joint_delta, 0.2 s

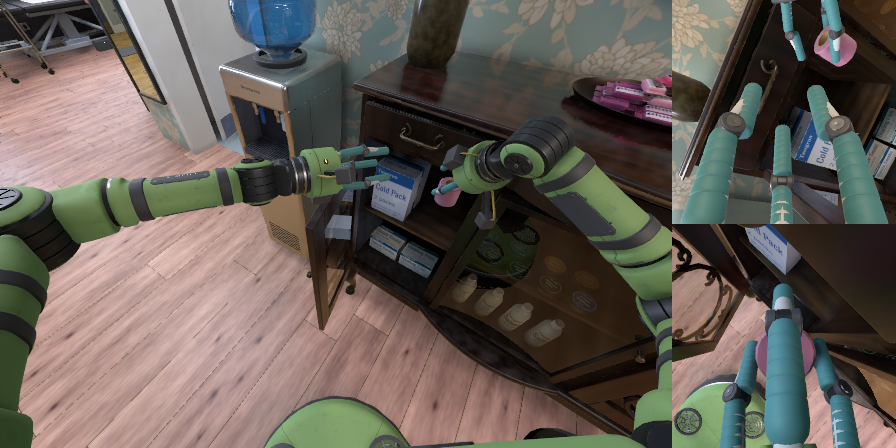R joints 48 56 -35 116 52 -85 5, 562 -280 924, 62 5 -78, 48 -81 33, 54. L joints 85 32 -97 99 18 4 -145, 539 -113 996, 31 -94 -12, -84 -21 -50, 43. Torso joints 637. Camera 128 -5 1303, 65 -4 -75, -6 -100 0

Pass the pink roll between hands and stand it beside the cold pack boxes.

R436452454452353543596496 L521594442489508617483483
